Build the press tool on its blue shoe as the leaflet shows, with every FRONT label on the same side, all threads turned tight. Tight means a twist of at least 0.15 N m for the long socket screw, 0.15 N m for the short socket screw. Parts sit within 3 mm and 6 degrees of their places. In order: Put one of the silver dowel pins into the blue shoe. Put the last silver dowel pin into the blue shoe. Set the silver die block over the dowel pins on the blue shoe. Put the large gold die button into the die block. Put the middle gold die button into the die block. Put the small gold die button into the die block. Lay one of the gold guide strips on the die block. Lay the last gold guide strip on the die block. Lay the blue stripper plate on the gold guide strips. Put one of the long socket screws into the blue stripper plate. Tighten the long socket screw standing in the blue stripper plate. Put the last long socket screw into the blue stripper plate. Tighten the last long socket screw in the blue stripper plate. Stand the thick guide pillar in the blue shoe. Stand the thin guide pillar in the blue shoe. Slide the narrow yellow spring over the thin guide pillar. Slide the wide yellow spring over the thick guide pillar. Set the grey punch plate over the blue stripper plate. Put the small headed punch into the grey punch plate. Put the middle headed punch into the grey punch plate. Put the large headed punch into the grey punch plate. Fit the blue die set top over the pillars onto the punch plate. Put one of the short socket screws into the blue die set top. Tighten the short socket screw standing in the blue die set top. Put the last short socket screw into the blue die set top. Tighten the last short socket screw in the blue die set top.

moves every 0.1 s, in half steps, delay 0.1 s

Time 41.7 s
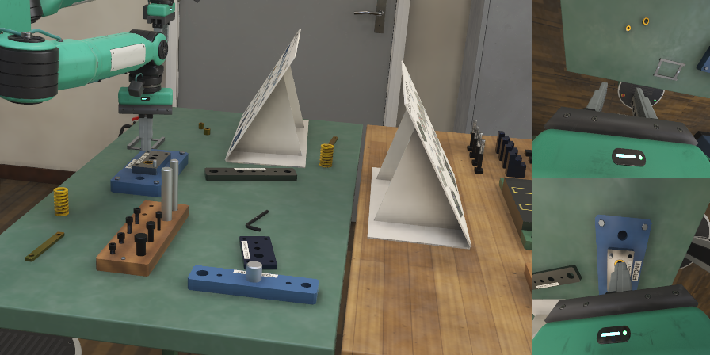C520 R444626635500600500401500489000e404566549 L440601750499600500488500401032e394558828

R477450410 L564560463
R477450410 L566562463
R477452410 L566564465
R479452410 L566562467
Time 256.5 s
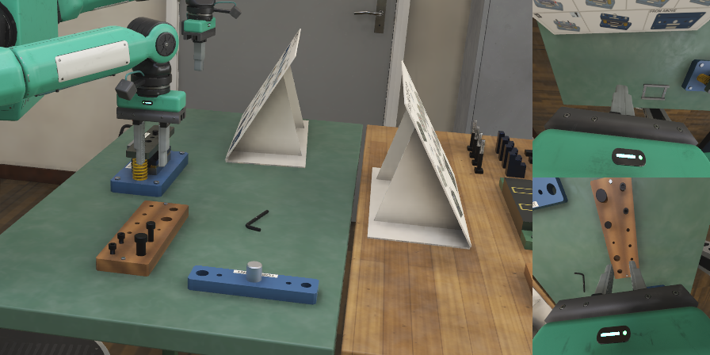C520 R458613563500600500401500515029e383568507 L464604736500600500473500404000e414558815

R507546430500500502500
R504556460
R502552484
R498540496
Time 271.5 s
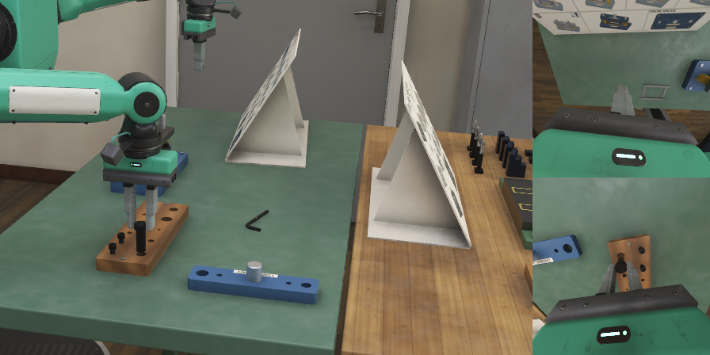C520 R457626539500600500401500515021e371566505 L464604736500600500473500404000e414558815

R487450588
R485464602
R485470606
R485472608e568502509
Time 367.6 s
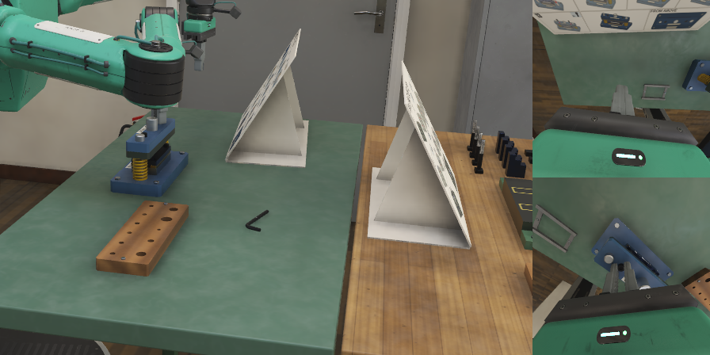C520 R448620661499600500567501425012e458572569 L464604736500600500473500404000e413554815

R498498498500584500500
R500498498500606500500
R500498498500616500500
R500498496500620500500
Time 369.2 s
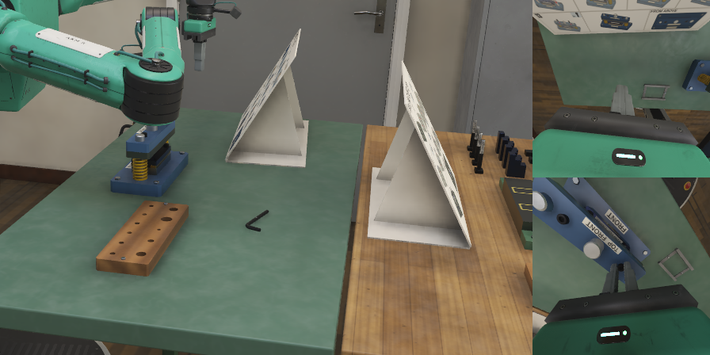C520 R448620661500600501446499584012e457576569 L464604736500600500473500404000e414554815

R496498496498622500500
R498498496500622500500
R500498496500622500500
R498500496500622500500e500504500
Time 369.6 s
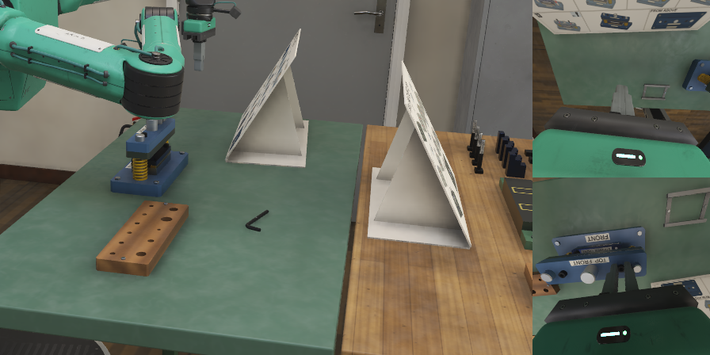C520 R448620661499600501531500595012e457578570 L464604736500600500473500404000e413554815

R496500496498614500500
R496500496498602500500
R496500496500574500500
R496500498500536500500
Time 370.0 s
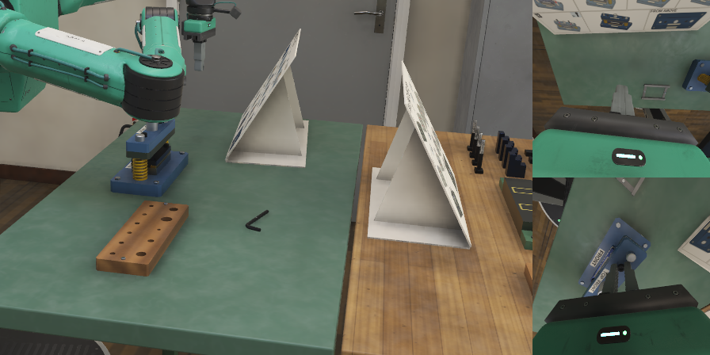C520 R448620661500600500589500546012e457578570 L464604736500600500473500404000e413554815

R496498498500508502510
R496498498500500502506
hold
hold
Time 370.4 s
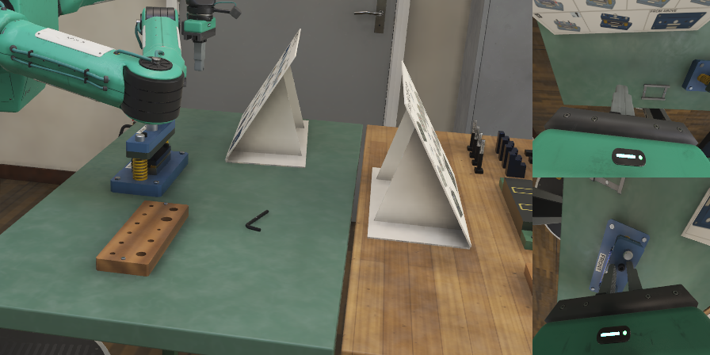C520 R448620661499600500592501538018e457579570 L464604736500600500473500404000e413554815

hold
hold
R498484498
R494466498500496498500
R478446500500484498500e510442504
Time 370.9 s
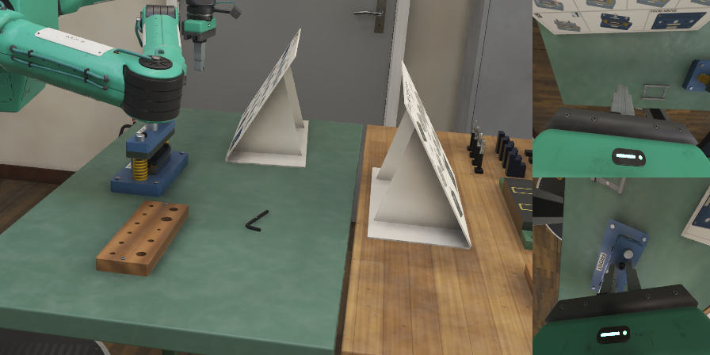C520 R448617661499600500592501539018e457577570 L464604736500600500473500404000e413554815

R456434504500470500540e512422508
R436426505500456500540e512406516
R424426507500448500532e508408524
R422430505500446500500e504408524
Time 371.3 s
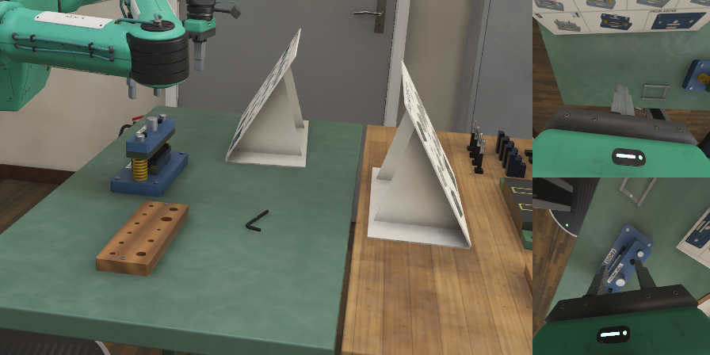C520 R436602662500600500577500564060e460558574 L464604736500600500473500404000e413554815

R426434505500448500500e502424530
R436444503498454500500
R446462503498464502500
R468486502500478502500
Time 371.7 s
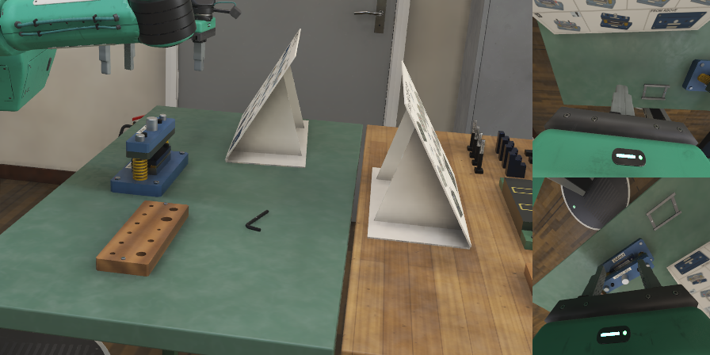C520 R423590664500600499552500586060e460545581 L464604736500600500473500404000e413554815

R484508500500488502500
R492512498
R496504498
hold
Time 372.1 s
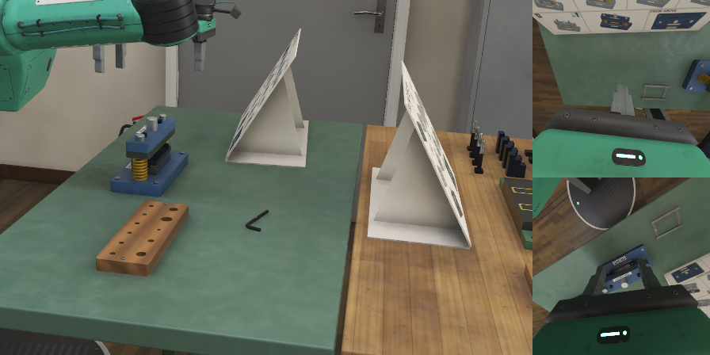C520 R421592664499600499547501588060e461547582 L464604736500600500473500404000e413554815

hold
L498498498500500500540
L498498498500500500540
L498498498500500500540
L498498498500500500531
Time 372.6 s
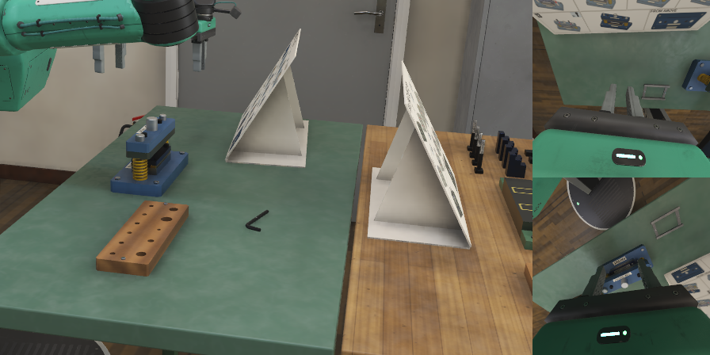C520 R421592664499600499547501588060e461547582 L464604736500600500473500404041e413554815

hold
hold
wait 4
L498498494
L498498492
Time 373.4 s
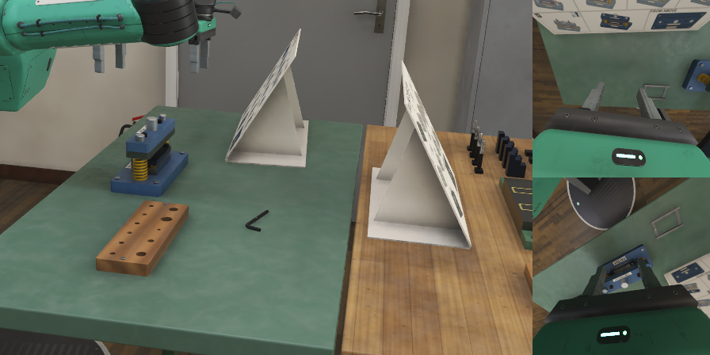C520 R421592664499600499547501588060e461547582 L464604736500600500473500404061e414554815

hold
hold
hold
hold
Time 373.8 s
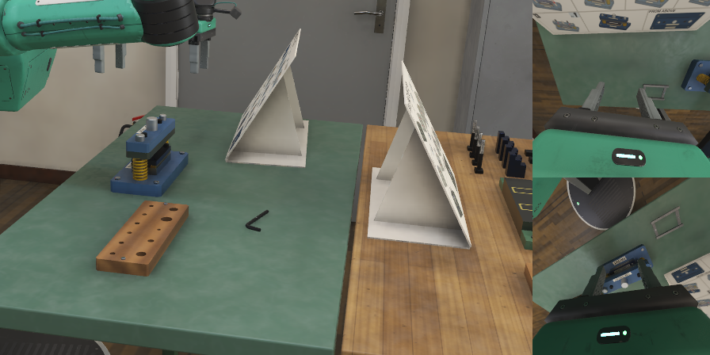C520 R421592664499600499547501588060e461547582 L464604736500600500473500404061e414554815

hold
hold
hold
hold
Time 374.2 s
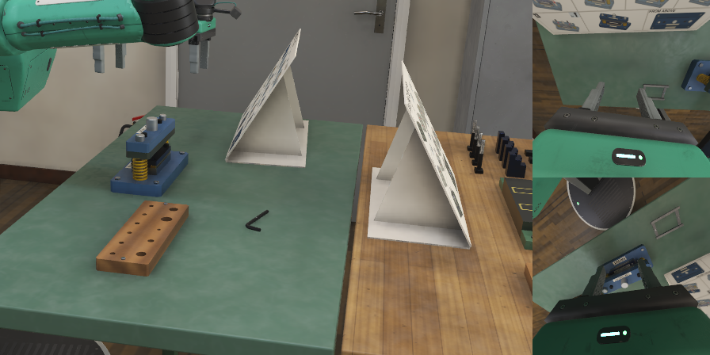C520 R421592664499600499547501588060e461547582 L464604736500600500473500404061e414554815

hold
hold
hold
hold
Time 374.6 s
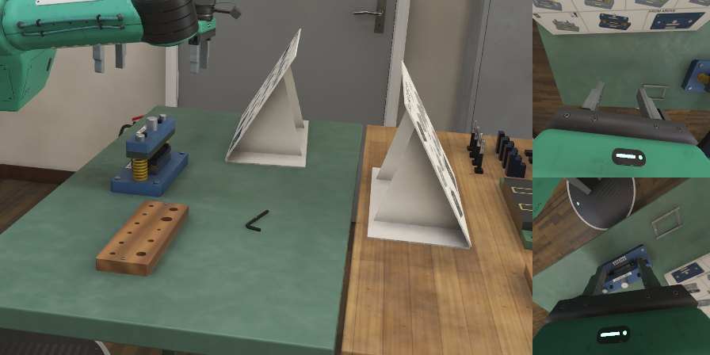C520 R421592664499600499547501588060e461547582 L464604736500600500473500404061e414554815

done
